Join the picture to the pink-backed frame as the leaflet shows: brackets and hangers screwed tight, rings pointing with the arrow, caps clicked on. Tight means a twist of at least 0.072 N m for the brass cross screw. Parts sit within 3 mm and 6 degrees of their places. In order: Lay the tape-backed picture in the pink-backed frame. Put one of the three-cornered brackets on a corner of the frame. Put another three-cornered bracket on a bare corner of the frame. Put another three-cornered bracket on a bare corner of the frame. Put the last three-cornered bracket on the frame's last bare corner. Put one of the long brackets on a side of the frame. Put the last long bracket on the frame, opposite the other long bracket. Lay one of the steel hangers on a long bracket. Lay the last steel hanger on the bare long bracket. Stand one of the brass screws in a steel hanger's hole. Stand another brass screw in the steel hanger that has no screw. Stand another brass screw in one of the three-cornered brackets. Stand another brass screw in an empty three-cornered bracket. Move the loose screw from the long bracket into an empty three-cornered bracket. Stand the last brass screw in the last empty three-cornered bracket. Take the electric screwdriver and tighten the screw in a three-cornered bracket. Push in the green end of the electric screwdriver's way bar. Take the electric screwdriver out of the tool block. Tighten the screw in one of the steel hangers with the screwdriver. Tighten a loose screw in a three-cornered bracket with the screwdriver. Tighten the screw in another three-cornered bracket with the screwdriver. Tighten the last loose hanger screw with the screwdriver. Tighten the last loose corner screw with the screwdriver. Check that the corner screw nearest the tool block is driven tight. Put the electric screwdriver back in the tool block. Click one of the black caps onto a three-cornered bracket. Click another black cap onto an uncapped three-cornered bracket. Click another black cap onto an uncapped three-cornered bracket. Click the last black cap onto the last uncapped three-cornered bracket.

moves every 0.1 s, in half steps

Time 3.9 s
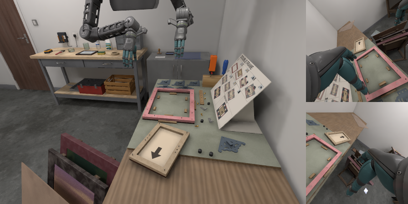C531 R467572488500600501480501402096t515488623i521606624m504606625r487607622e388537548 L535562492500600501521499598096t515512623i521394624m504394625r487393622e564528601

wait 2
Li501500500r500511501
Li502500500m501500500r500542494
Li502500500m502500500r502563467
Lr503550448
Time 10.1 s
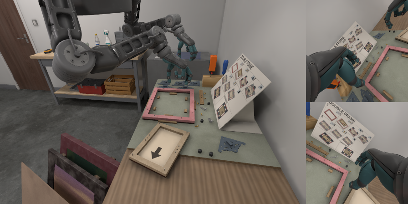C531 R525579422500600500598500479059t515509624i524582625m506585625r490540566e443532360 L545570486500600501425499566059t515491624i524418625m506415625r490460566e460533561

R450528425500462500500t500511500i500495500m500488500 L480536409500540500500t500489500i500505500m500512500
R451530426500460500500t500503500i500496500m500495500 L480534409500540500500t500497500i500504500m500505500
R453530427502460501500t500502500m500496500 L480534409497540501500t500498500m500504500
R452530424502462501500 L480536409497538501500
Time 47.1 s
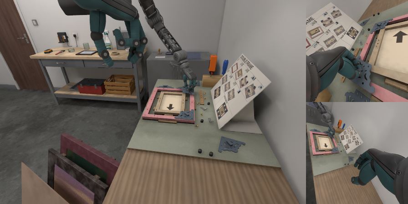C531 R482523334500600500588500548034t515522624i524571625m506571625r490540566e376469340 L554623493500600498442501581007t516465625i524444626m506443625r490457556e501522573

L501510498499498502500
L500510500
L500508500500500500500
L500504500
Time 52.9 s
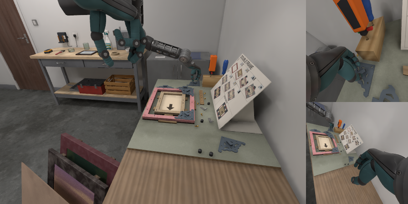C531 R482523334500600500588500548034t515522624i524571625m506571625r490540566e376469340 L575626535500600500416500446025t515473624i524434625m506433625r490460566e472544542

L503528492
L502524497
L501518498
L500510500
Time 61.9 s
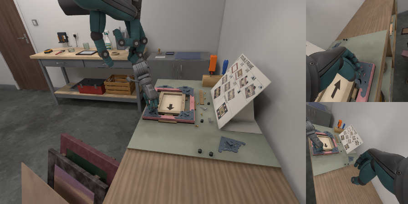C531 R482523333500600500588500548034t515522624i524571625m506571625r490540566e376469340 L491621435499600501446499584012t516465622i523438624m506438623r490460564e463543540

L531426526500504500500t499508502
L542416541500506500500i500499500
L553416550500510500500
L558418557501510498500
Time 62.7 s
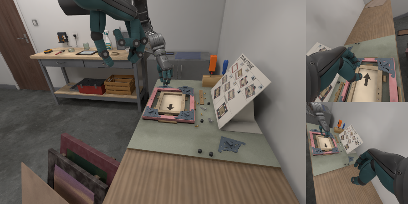C531 R482523334500600500588500548034t515522624i524571625m506571625r490540566e376469340 L512588455500600500457500590025t515473624i523434626m506433626r490460566e484532565

L565426561500510500500
L565426561500510500500
L564428563502510501500
L565430564502510501500
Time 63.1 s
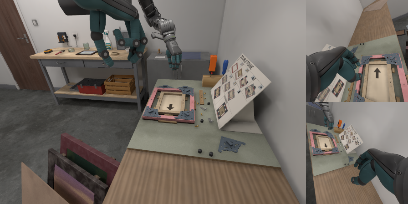C531 R482523334500600500588500548034t515522624i524571625m506571625r490540566e376469340 L525573467500600500463500593025t515473624i523434626m506433626r490460566e500516578

L563434560500508500500
L550446548499506502500
L536458536499506502500
L534466532500504500500
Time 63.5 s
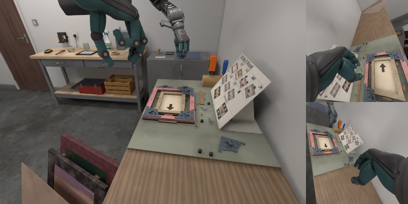C531 R482523334500600500588500548034t515522624i524571625m506571625r490540566e376469340 L536561478500600500469500595025t515473624i523434626m506433626r490460566e513491587

L533466530500504500500
L529470525500506500500e576332474
L526472522500506500500e562342462
L525472527500504500500e532370464
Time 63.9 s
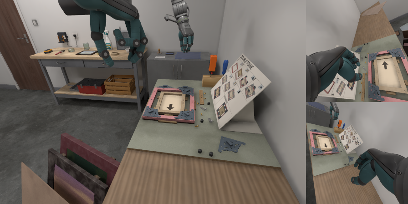C531 R482523333500600500588500548034t515522624i524571625m506571625r490540566e376469340 L542555483500600500472500596025t515473624i523434626m506433626r490460566e526460583

L524474528e514394468
L525472527500504500500e508404464
L532466531500506500500
L544456542500506500500
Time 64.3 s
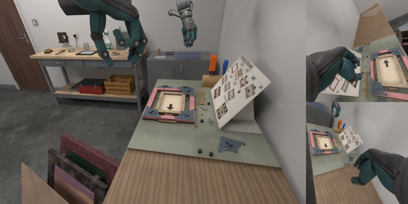C531 R482524333500600500588500548034t515522624i524571625m506571625r490540566e376469340 L547549489500600500475500597025t515473624i523434626m506433626r490460566e528438575

L553448550500508500500e499346384
L558440554500510500500e487366380
L559434559502510501500e473400404
L564430563502510501500e466434443
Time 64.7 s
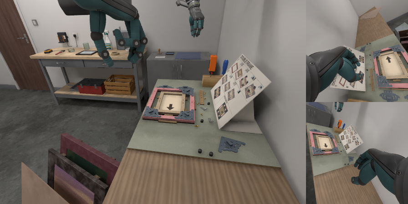C531 R482523333500600500588500548034t515522624i524571625m506571625r490540566e376469340 L560537500500600500481500598025t515473624i523434626m506433626r490460566e525410553

L561434563502508501500e469464479
L554444556500506500500e474482502
L543456544500504500500e481494514
L525476524e490500510
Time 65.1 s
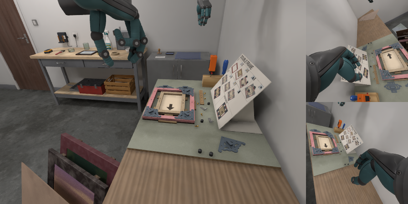C531 R482523334500600500588500548034t515522624i524571625m506571625r490540566e376469340 L571525511500600499486501599025t515473624i523434626m506433626r490460566e520405552

Le498502503
hold
hold
hold
R500502500
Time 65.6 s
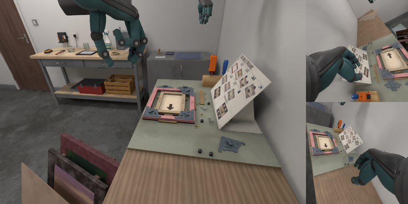C531 R482523333500600500588500548034t515522624i524571625m506571625r490540566e376469340 L572524512500600500486500599025t515473624i523434626m506433626r490460566e519405553

R500510500e500510500 L500510500e500510500
R500524500e500524500 L500524500e500524500
R500538500e500538500 L500540500e502540501
R500550500e500542500 L500550500e505548503
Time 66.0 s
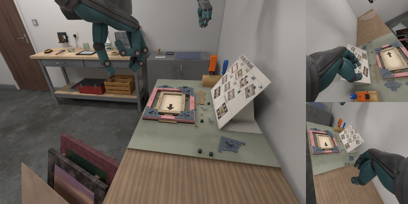C531 R482529334500600500588500548034t515522624i524571625m506571625r490540566e376473340 L572530512500600500486500599025t515473624i523434626m506433626r490460566e520410553

R500554500e500544500 L500554500e507550504
R500548500e500542500 L500548500e503546502
R500540500e500542500 L500540500e500542500
R500540500e500540500 L500540500e500540500
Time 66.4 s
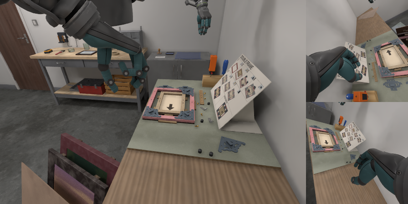C531 R482539333500600500588500548034t515522624i524571625m506571625r490540566e376482340 L572539512500600500486500599025t515473624i523434626m506433626r490460566e520420553

R500538500e500540500 L500538500e498540499
R500540500e500542500 L500540500e498542499
R500540500e500544500 L500540500e497542498
R500532500e499546502 L500532500e493536496
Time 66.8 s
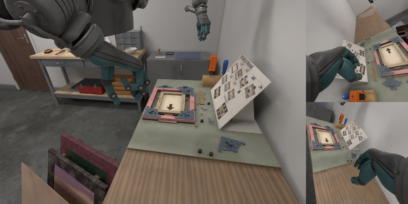C531 R482548334500600500588500548034t515522624i524571625m506571625r490540566e376491340 L572548512500600500486500599025t515473624i523434626m506433626r490460566e520428553

R500516500 L500516500e493520496
Le497506498
hold
hold
hold
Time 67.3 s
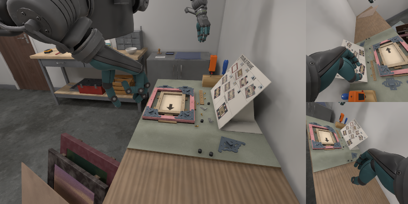C531 R482549334500600500588500548034t515522624i524571625m506571625r490540566e376494340 L572549512500600500486500599025t515473624i523434626m506433626r490460566e519431552

R522514510t500503500i500497500m500497500
R547530520500502500500i500499500m500499500
R572544529t501508498i499496499m500497499r500500499
R581550533500504500500t500502500i500499500m500499500r500500501
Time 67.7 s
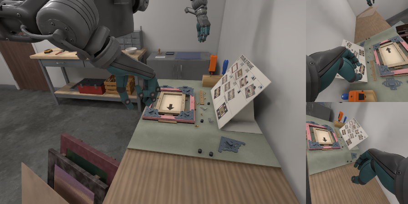C531 R491554337500600500588500547028t515526624i524569625m506569625r490540565e383494335 L572549512500600500486500599025t515473624i523434626m506433626r490460566e519431552

R586554537500506500500t501507498i500496499m500496499r500500499
R586556537t500499500i500501500m500500501r500500501 L500500500
R586556537499504497500t500506499i499497499m500497499r500501498
R589556536499506497500t500499501i500501500m500500501r500500501
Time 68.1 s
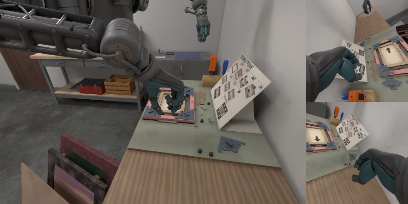C531 R509566344499600500590500544022t516530623i523567625m506567625r490540565e402495327 L572549512500600500486500599025t515473624i523434626m506433626r490460566e519431552

R588556538500506500500t500505499i500497500m500497499r500500498
R586558537500506500500t499496501i501501501m500501501r500500501
R587558535498506499500e601512494
R585560536498506499500
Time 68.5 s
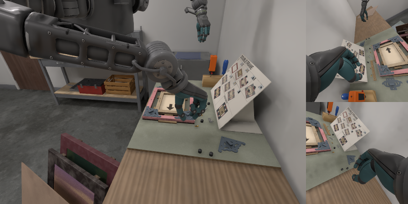C531 R527578352499600500592501540022t515529624i524567625m506566625r490540565e423498325 L572549512500600500486500599025t515473624i523434626m506433626r490460566e519431552

R587558535499506497500t500498501
R585560536501506498500
R584560533500506500500
R584562533498506499500
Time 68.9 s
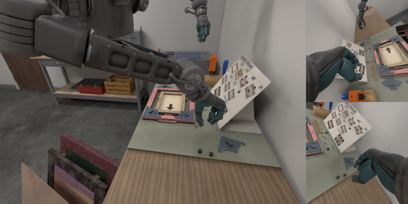C531 R544590359499600501593501536025t515527625i524567625m506567625r490540566e444504328 L572549512500600500486500599025t515473624i523434626m506433626r490460566e519431552

R583564535498506499500
R581564533e589538546
R582566532501506498500e588542555
R579570530499506497500
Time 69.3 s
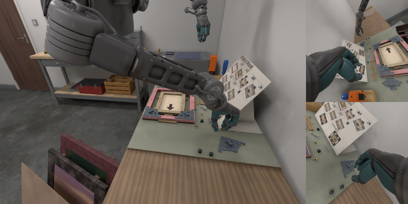C531 R562603366499600501594501533025t515527625i524567625m506567625r490540566e463512337 L572549512500600500486500599025t515473624i523434626m506433626r490460566e519431552

R574574531498506499500
R567576526
R555570518498504499500
R538562511
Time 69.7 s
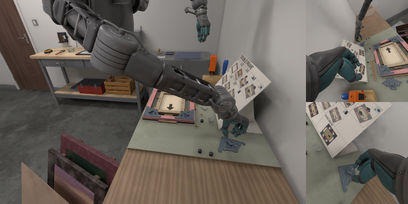C531 R575618372499600500595501530025t515527625i524567625m506567625r490540566e476525353 L572549512500600500486500599025t515473624i523434626m506433626r490460566e519431552

R519538503
R507516500500502500500
hold
hold
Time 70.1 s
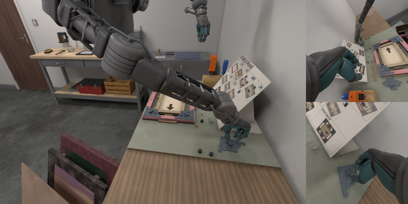C531 R578623373499600500596501529025t515527625i524567625m506567625r490540566e479529359 L572549512500600500486500599025t515473624i523434626m506433626r490460566e519431552

hold
R498510503
R498520506
R497528508
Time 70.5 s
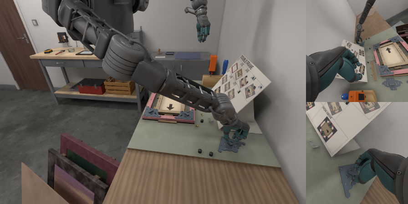C531 R578626374499600500596501529025t515527625i524567625m506567625r490540566e479530360 L572549512500600500486500599025t515473624i523434626m506433626r490460566e519431552

R498528506498502499500
R501524503
R501520503
hold
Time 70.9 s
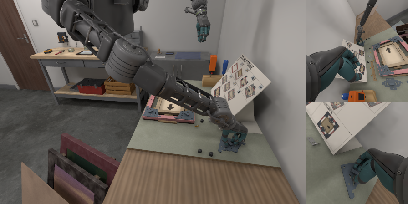C531 R578631375500600500596500528025t515527625i524567625m506567625r490540566e480534363 L572549512500600500486500599025t515473624i523434626m506433626r490460566e519431552

R498504499
hold
hold
Rt500506500i500495500m500495500
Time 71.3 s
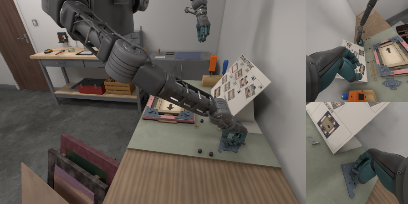C531 R578631374500600500596500528024t515527625i524567625m506567625r490540566e480534364 L572549512500600500486500599025t515473624i523434626m506433626r490460566e519431552

hold
Rt500506500i500495500m500495500
Rt500505500i500495500m500495500
Rt500505500i500495500m500495500
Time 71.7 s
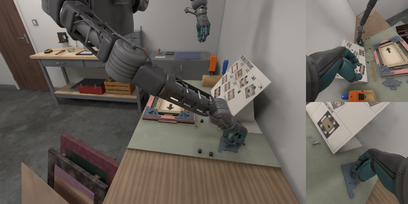C531 R578631374500600500596500528010t515534625i524560625m506560626r490540566e480534364 L572549512500600500486500599025t515473624i523434626m506433626r490460566e519431553

Rt500505500i500495500m500494500
Rt500502499i499499500m500498499
Rt501509497i499497499m500496498r500500499
Rt502515494i498494497m499494496r500500497
Rt502518493i498492497m499492496
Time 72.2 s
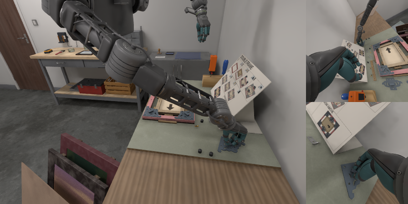C531 R578631374500600499596500528007t515536624i524559625m506558626r490541565e480534364 L572549512500600500486500599025t515473624i523434626m506433626r490460566e519431553

Rr500500497
Ri499491497m500492496r500500497
hold
Rr500500497
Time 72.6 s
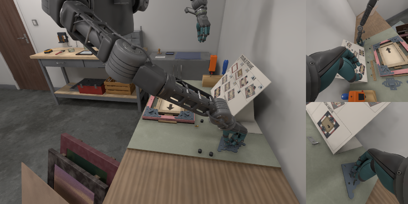C531 R578631374500600500596500528007t515536624i524559625m506558625r490541561e479534364 L572549512500600500486500599025t515473624i523434626m506433626r490460566e519431553

hold
R499498502t501517494r500501497
R492486509
R480472518e491460456
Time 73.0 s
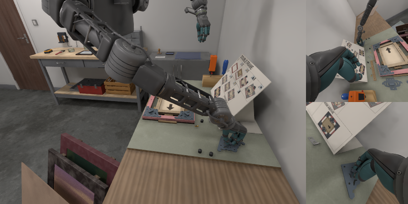C531 R577630375500600500596500528007t515536624i524558625m506558625r490541557e479533362 L572549512500600500486500599025t515473624i523434626m506433626r490460566e519431553

R459462535500498500500r500501499e488438439
R440462556502496501500e479440438
R428470577502494501500
R428474589502494501500
